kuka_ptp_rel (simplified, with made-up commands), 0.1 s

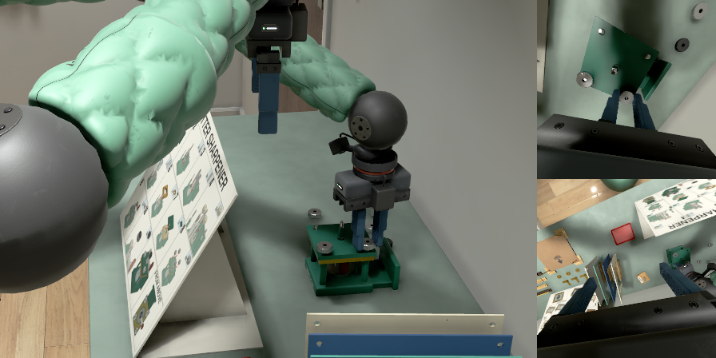R joints 101 37 -85 107 -79 99 -109, 722 -86 442, 0 0 -100, 0 100 0, 110. L joints 87 31 -105 79 90 -73 -25, 913 165 97, 0 0 -100, 95 30 0, 23. Torso joints 741. Camera 646 -1041 845, 8 88 -46, 100 -7 2

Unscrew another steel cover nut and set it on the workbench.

R: PTP_REL {A1 0.14, A2 -0.02, A3 0.08, A4 -0.05, A5 0.15, A6 0.13, A7 0.00}
L: PTP_REL {A1 0.05, A2 0.14, A3 0.20, A4 0.20, A5 -0.10, A6 -0.08, A7 11.73}
L: GRIP(15.7)
SET_torso({t1 -2.3})
